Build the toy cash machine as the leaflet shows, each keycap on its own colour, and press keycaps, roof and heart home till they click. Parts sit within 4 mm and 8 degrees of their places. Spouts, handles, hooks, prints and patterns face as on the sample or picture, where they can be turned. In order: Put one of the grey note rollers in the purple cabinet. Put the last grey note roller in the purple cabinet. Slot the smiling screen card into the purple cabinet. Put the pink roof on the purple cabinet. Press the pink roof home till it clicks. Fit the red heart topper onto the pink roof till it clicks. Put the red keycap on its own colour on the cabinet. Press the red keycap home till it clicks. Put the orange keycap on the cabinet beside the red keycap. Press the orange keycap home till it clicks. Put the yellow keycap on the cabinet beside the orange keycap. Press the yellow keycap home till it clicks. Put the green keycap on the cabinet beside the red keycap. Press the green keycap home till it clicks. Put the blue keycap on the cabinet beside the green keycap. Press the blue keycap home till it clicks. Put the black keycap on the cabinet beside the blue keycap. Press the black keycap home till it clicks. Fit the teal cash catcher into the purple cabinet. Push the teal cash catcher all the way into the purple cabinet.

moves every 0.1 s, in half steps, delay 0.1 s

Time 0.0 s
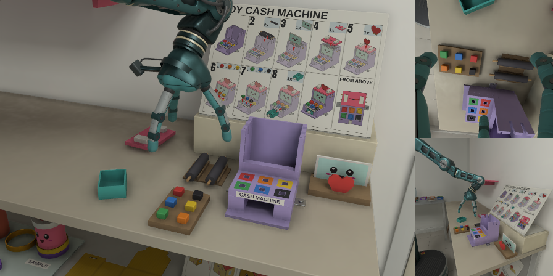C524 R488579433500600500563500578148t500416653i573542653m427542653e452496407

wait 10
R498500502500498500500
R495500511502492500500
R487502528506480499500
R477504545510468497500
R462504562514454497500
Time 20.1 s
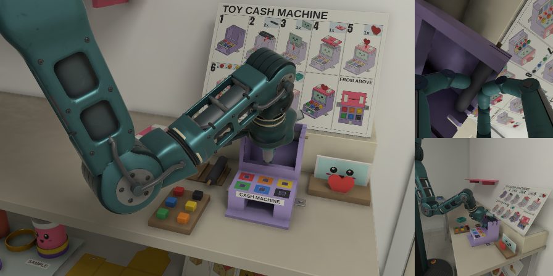C524 R535580446527541587513409539013t500470637i506503636m494503637e471567370

Rt500504498i497498495m503498495
Rt500500499i511506499m489507499
R500500500t500498501i521512500m479512500
Rt500496501i521512502m479512501
Rt500497501m486508501
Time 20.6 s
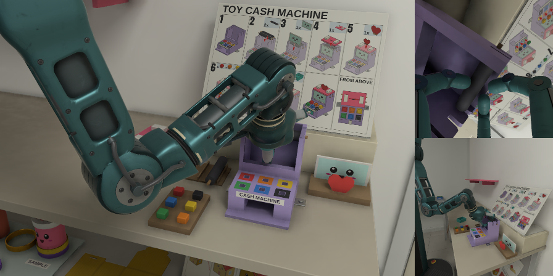C524 R535581446527541587513409539025t500470636i514508635m486508635e471567370

hold
R500500500
R500496498t500500499
R494482483
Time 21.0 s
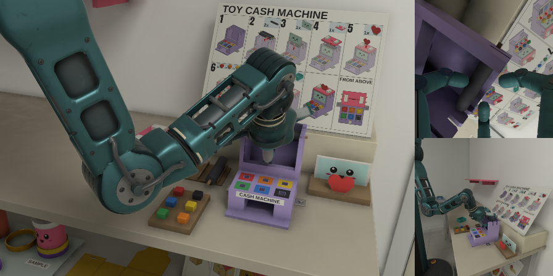C524 R535580446527541587513409539048t500467637i528516637m472516636e471567370

R491466469498498496500
R489472475484492484500
R493486489469486469500
R494492505460480460500
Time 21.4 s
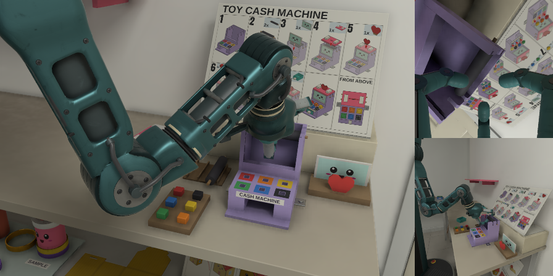C524 R533575441527546585504411546048t500467636i528516637m472516636e470567370

R493490513457476458500
R492486519455474458500
R490482519455474458500
R484480520453472459500
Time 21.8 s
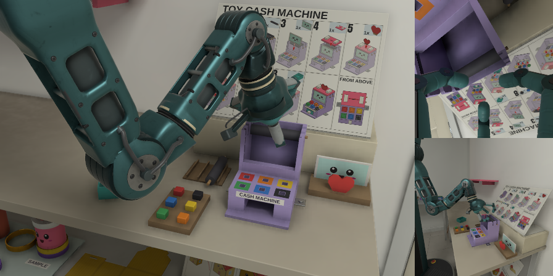C524 R532573444530562573469434569048t500467636i528516637m472516636e471566376

R474484521454472461500
R462492520450470465500
R450500517449470469500
R437510515447470473500
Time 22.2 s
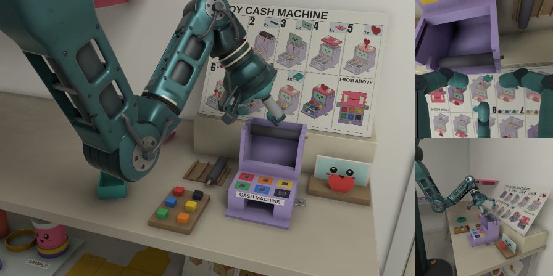C524 R525571447534576555440473575048t500467636i528516637m472516636e468564385

R425522512445470478500
R419536513444468482500
R419548511445468490500
R433566511446468502500
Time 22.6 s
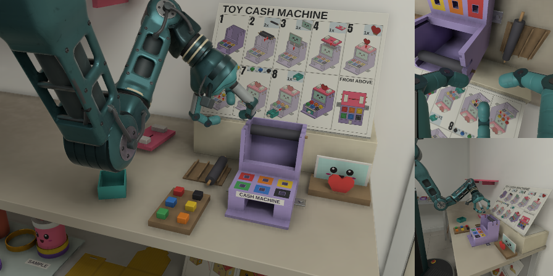C524 R509577449537588529422512562048t500467636i528516637m472516636e460564389

R451582511447470512500
R479594512456474523500
R501592512467478528500
R513574507478486524500
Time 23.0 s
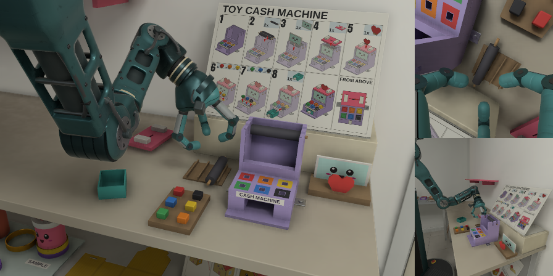C524 R501593451527596505411523540048t500467636i528516637m472516636e457562394

R513550505488492519500
R506526503
R502508500
hold
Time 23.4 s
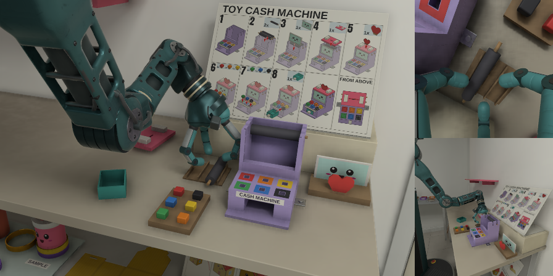C524 R502605452513599495406514531048t500467636i528516637m472516636e460560397

R500498500500500500500
R500500500
hold
R500502500
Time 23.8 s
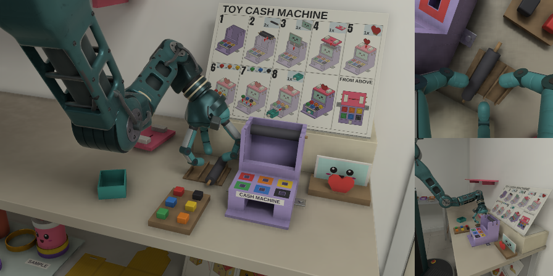C524 R502605452513599495406514531048t500467636i528516637m472516636e460560397

R500512500500498500500
R500524500
R500530500500498500500
R500528502
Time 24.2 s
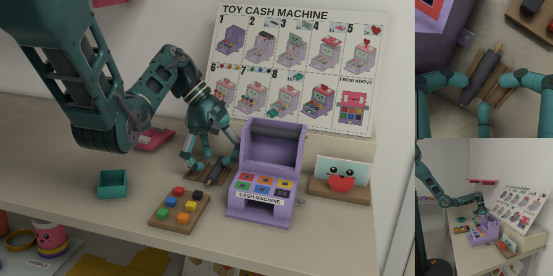C524 R502608452513599495406514530048t500467636i528516637m472516636e460560397

R500518500
hold
hold
Rt500503500i498499500m502499500
Rt500505500i496498500m504498500
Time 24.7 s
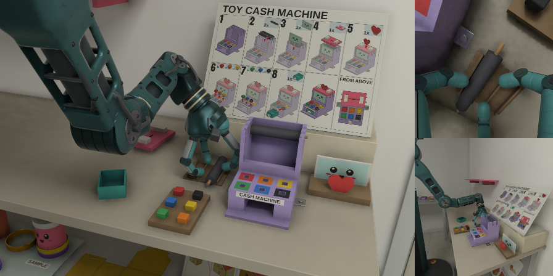C524 R502611452513599496405514529048t500467636i528516636m472516636e460560396

hold
Rt500504500i496498500m504498500
Rt500501500i496498500m504498500
Ri496498500m504498500
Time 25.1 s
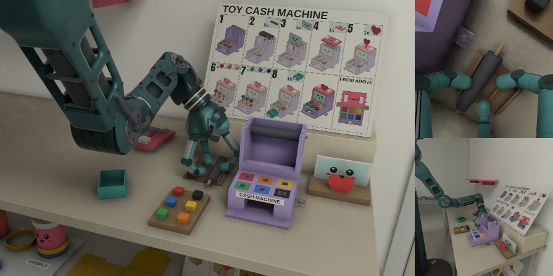C524 R502611452513599496405514529041t500471637i525514636m475514636e460560396

Ri496498500m504498500
Ri496498500m504498500
Ri496498500m504498500
Ri496498500m504498500
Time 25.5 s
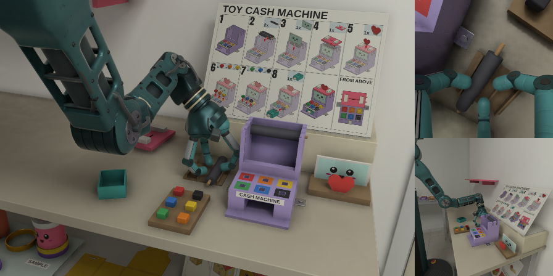C524 R502611452513599496405514529033t500472637i520511636m480511636e460560396

Ri496498500m504498500
Ri496498500m504498500
Ri496498500m504498500
Ri496498500m504498500
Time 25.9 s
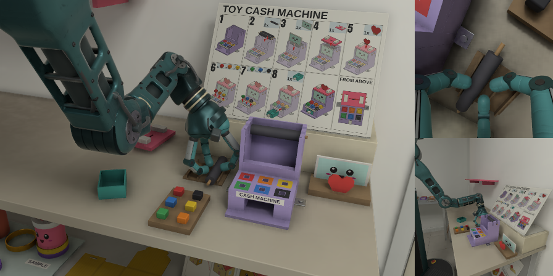C524 R502611452513599496405514529026t500472637i515509636m485509636e460560396

Ri496498500m504498500
Ri496498500m504498500
Rt500495501i496498500m504498500
Ri496498500m504498500
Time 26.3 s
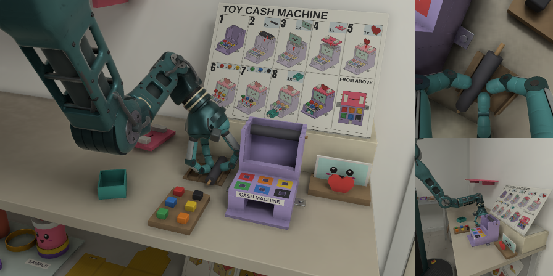C524 R502611452513599496405514529019t500472637i511506636m489506636e460560396

Ri496497500m504498500
Ri496497500m504498500
Ri499500500m501500500
Rt500504498i496497496m504497496
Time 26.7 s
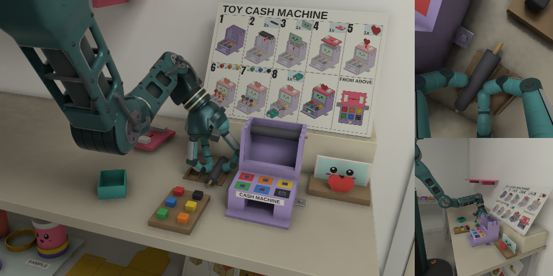C524 R502611452513599496405514529017t500467638i507504638m492504637e460560396

Rt500502499i497498499m503498499
Rt500504499m504498499
hold
Rt500498501i498499498m502499498
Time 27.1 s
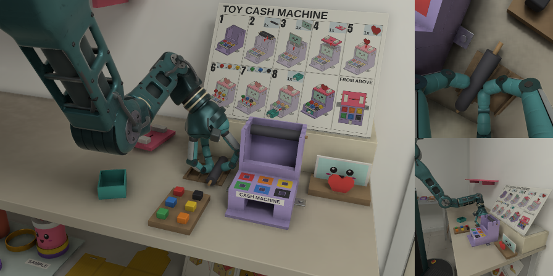C524 R502611452513599496405514529015t500470637i507504638m493504638e460560396

Rt500500501i494496495m506497495
Rt500502499i492495493m508496493
hold
Rt500501499i494497495m505497496
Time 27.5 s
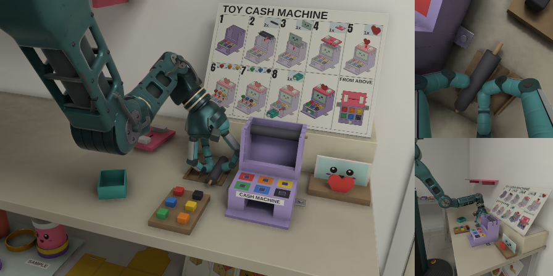C524 R502611452513599496405514529013t500470637i506503637m494504637e460560396

hold
Rt500502500i494496495m506497496
Rt500501500i495497496m505497496
R500496500
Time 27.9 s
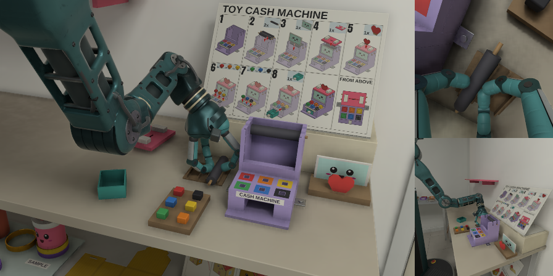C524 R502611452513599496405514529013t500469637i506503637m494504637e460560396

R500476500
R498454498502502498500
R489440489513506489500
R477432476526514481500
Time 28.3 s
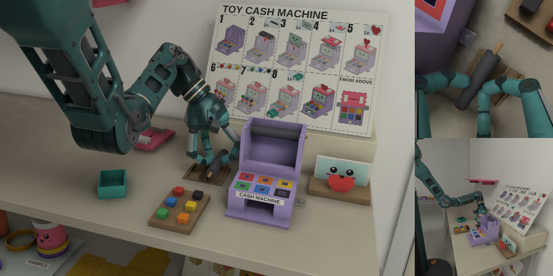C524 R502605452515599497406515531013t500469637i506503637m494504637e460560396

R476428466538522478500
R485426467546526477500
R501428474551530485500
R518432482553530492500
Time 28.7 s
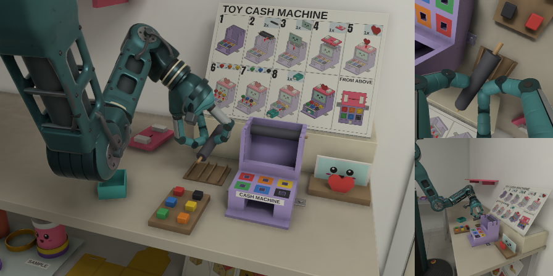C524 R499591447529594518414518547013t500469637i506503637m494504637e455566385

R535436488554530500500
R546440493555528508500
R554444496556526514500
R560448498556526518500
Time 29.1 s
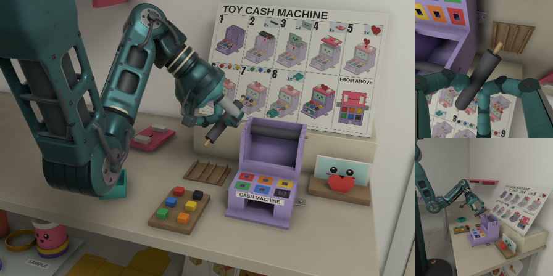C524 R507575445537579550428490569013t500469637i506503637m494504637e455568379

R562454498555526524500
R562462496553524529500
R559472492550524531500
R559482488546524535500
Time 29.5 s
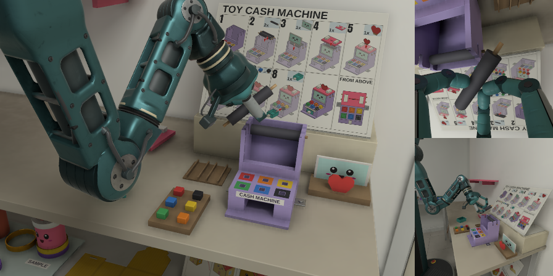C524 R520566445535561571447450569013t500469637i506503637m494504637e462567377

R555500484542524540500
R550514481539524544500
R540526482535522549500
R529532485533520549500
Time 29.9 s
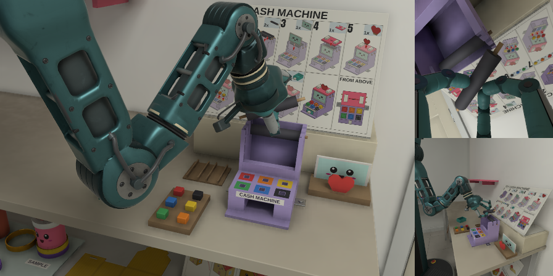C524 R531566441533548582479419555013t500469637i506503637m494504637e468567373

R513534493527514545500
R502530498522510538500
R498516500512506521500
R498506500
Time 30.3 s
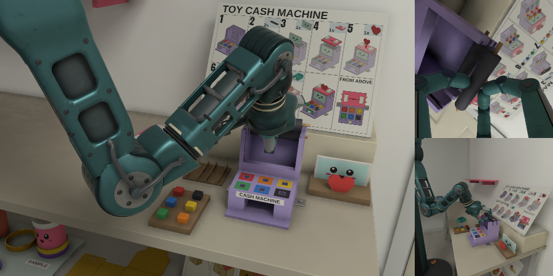C524 R533572440528541587511409539013t500469637i506503637m494504637e471567369

R498500502500498502500
hold
R500500500
hold
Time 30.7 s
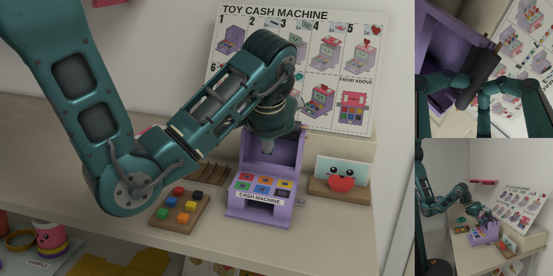C524 R533573440527541587512409539013t500469637i506503637m494504637e471567369

R500506500500502498500
R500512500500504498500
hold
hold
hold
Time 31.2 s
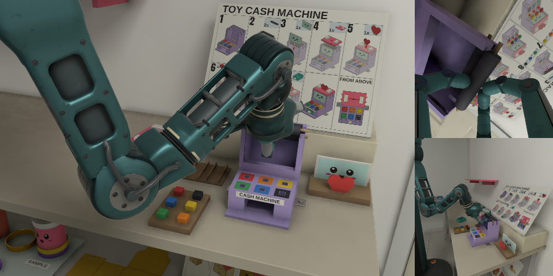C524 R533574440529541587512409539013t500469637i506503637m494504637e470567368

R500512502
R498524500
R498530500
R500528500i494497496
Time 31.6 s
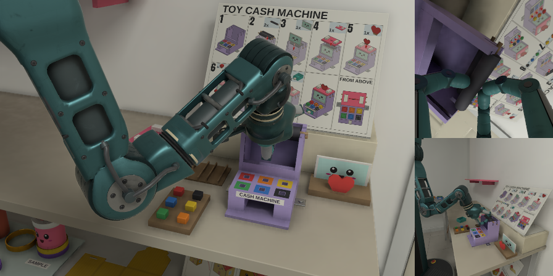C524 R533577440529541587512409539013t500469637i506503637m494504637e468568368

R500518500
hold
hold
Ri495497496
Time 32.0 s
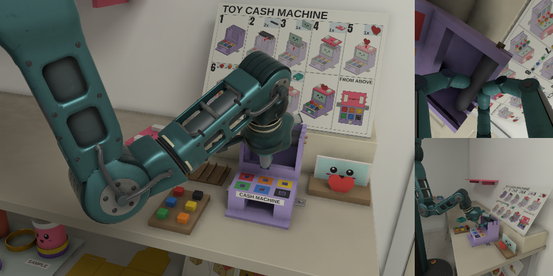C524 R533580440529541587512409539013t500469637i506503637m494504637e467568367

Ri501501498m498501499
Rt500499499i513508499m487508500
Rt500498501i521512500m479512500
Rt500498501i519511501m481511501
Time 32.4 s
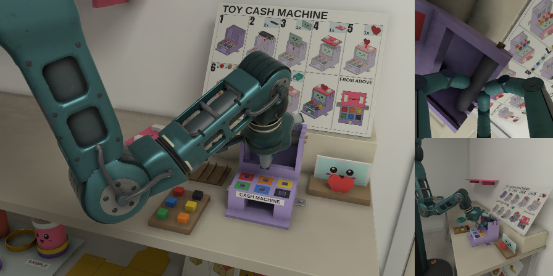C524 R533580440529541587512409539023t500469637i512507636m488507636e467568367

Rt500499500
Rm495503500
hold
R500496496
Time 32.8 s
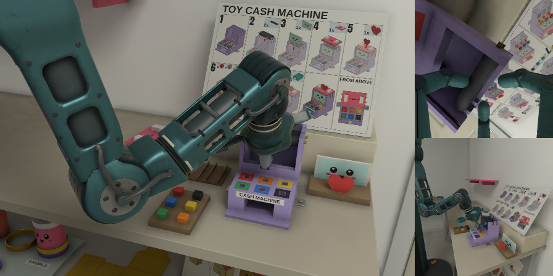C524 R533580440529541587512409539047t500468637i527516637m472516637e467568367

R494480483
R491466469
R491462471
R494470483
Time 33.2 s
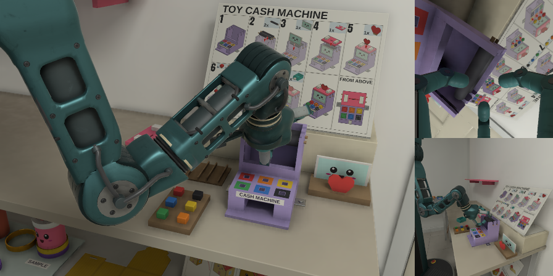C524 R532576436529541587512409539048t500468637i528516637m472516637e467568366

R497484494
R500494500
hold
hold
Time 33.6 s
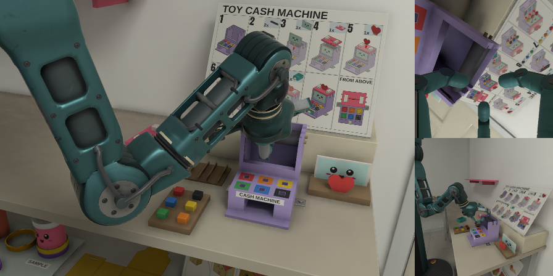C524 R531572435529541587512409539048t500468637i528516637m472516637e467568366

Ri501500500
Rt500494505i506503505m495503505
Rt500483512i519511514m481511514
Rt500465516i530517516m470518516
Rt500457510i535520510m465520510
hold
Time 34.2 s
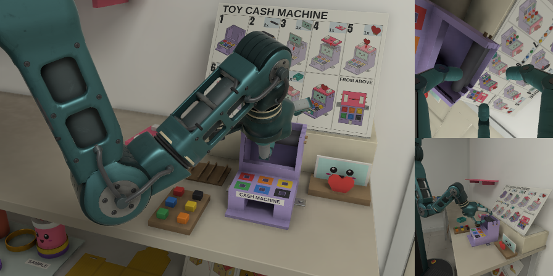C524 R531572435529541587512409539073t500456646i539523647m461522647e468568366

Rt500482499i516509499m484510499
Rt500493499
hold
hold
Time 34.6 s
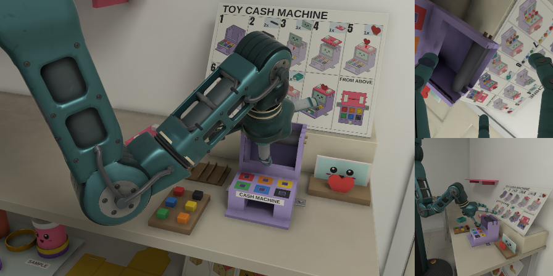C524 R531572435529541587512409539148t500416653i571541653m428541652e468568366

Ri501500500
R500500498500500498500t500506500i498499500m503498500
R501496494495496490500t500512500i493496500m508495500
R503490488488492481500t500512500i490494500m511494500
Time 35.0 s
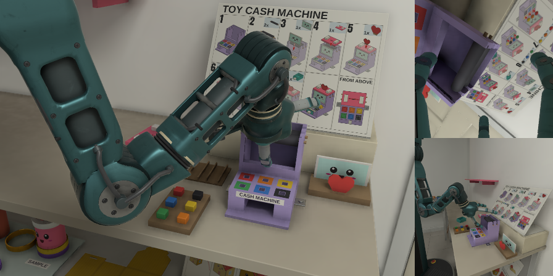C524 R531572435529541587512409539148t500417653i572542653m428542652e467568366

R502484484481488470500t500509500i491495500m510494500
R504482483476486464500t500506500i491495500m510494500
R508482485474484465500t500505500i491495500m510494500
R513482489474482466500t500505500i491495500m510494500
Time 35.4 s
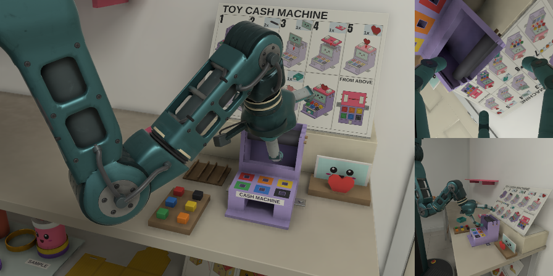C524 R532570431530546584491414550122t500431653i561535653m441534652e467568367

R515484494473482471500t500506500i491495500m510494500
R520484498471480473500t500507500i491495500m510494500
R524484501469478475500t500508500i491495500m510494500
R527486505469478477500t500508500i490494500m510494500
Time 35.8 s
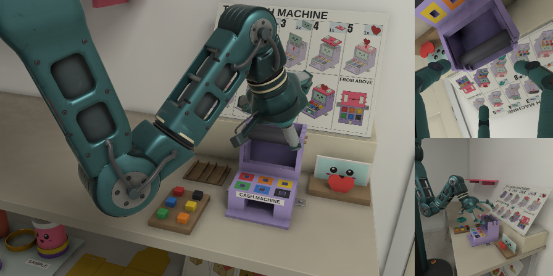C524 R535566430530555578465431563100t500438653i550529653m453527652e470567370

R529488509470476479500t500508500i490494500m510494500
R529490511470474481500t500508500i490494500m510494500
R532492513470474483500t500508500i489494500m510494500
R532494515470474485500t500511500i489494500m510494500
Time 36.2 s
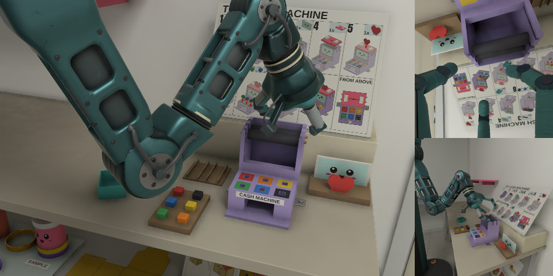C524 R541564431527566570446450568078t500447653i540523653m463521653e477563376

R532498515470472485500t500512500i489493500m511494500
R532502515468472487500t500512500i489493500m511494500
R532506515468470487500t500513500i488493500m510494500
R532508515471470489500t500513500i494497500m505497500
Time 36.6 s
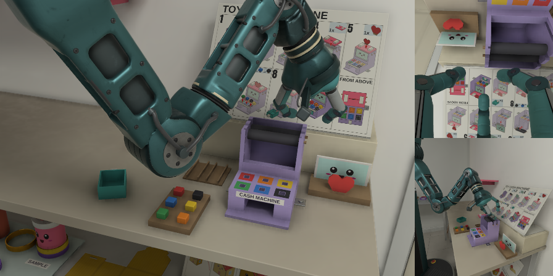C524 R548564434521579557426475562047t500461653i526515653m477513653e484559383

R532512515471470491500t500513500i494497500m504498500
R534516515471468493500t500502499i496498499m503498499
R532520515471468493500t500505498i490494496m508495497
R532522515471468495500t500505500i499499500m501500500
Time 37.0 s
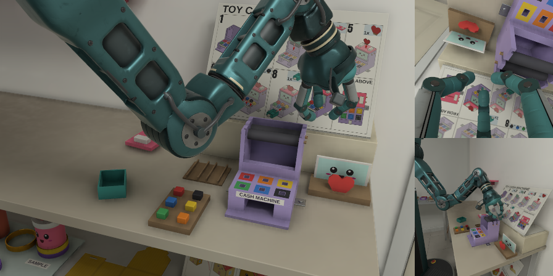C524 R554567436516588544414491549028t500475653i519511653m482510653e489554388

R532524515474466497500t500506499i496497498m504498498
R534528515474466497500t500508497i492496496m508495496
R534534515474466499500t500500501i502501501m498501501
R532538517476464501500t500499501i505503502m495503502
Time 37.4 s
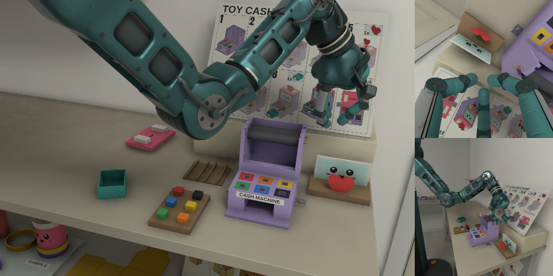C524 R562573439508596526403502524014t500481651i512507650m489507650e494549392

R532544515476464501500t500498502
R532550513478464500500
R530550513482466502500
R525546509484472502500
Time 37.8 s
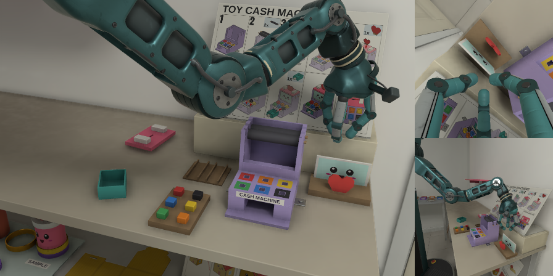C524 R568581441503599511400503500020t500481652i516509652m484509652e499542396

R519536506488478501500
R511526505494486501500
R506514501498494500500
R502504500500498500500
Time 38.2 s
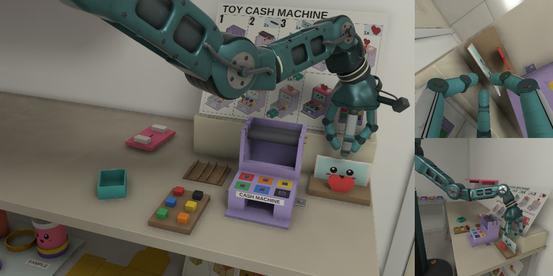C524 R572590443500600500402500480021t500481652i516509652m484509652e503536399

hold
hold
R500510498500498500500
R500522498
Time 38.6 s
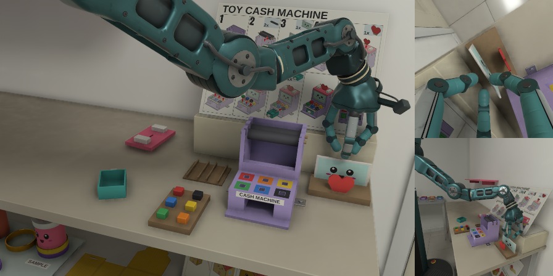C524 R573591443500600500402500479021t500481652i516509652m484509652e503536399

R498528498
R500524500
R500514500
hold
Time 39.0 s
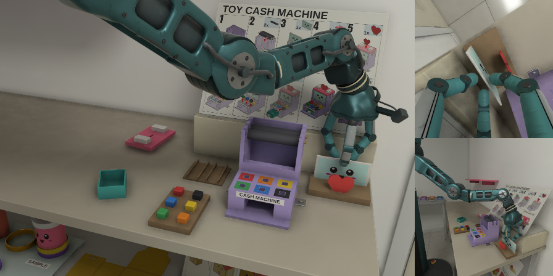C524 R573596443500600500403500478021t500481652i516509652m484509652e503536399

hold
Rt500503500i498499500m502499500
Rt500505500i496498500m504498500
Rt500505500
Rt500505500i496498500m504498500
